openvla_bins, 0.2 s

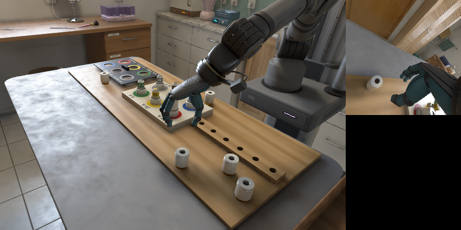R 21 15 558, -4 85 52, -100 -5 2, 44, tips 13 11 104, 20 68 105, 5 68 105. Base. Camera 408, 4 -86 -52

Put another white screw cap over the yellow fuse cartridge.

130 141 116 129 92 107 140 128 128 128 128 128 128 128 128 128 128 128 128
